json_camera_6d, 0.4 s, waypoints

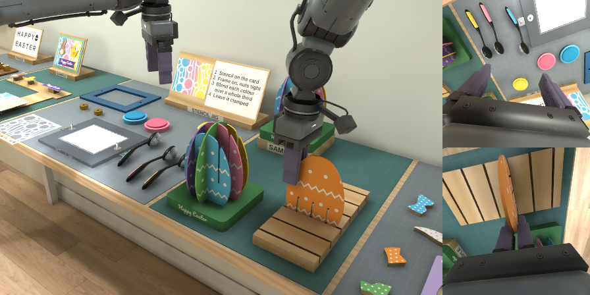R 135 52 768, -5 90 42, -60 31 -74, 12. L -147 -178 965, -1 89 46, -39 -43 81, 94. Base. Camera 491, 1 -89 -46
{"right": {"position": [0.135, 0.052, 0.768], "rotation": [0.800, 0.288, -0.526, -0.598, 0.315, -0.737], "gripper": 0.012}, "left": {"position": [-0.147, -0.178, 0.965], "rotation": [-0.919, 0.170, -0.356, -0.395, -0.427, 0.814], "gripper": 0.094}, "base": [0.000, 0.000, 0.000]}

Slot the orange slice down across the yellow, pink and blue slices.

{"right": {"position": [0.135, 0.050, 0.767], "rotation": [0.800, 0.288, -0.526, -0.598, 0.316, -0.736], "gripper": 0.000}, "left": {"position": [-0.147, -0.178, 0.965], "rotation": [-0.919, 0.170, -0.356, -0.395, -0.427, 0.814], "gripper": 0.094}, "base": [0.000, 0.000, 0.000]}
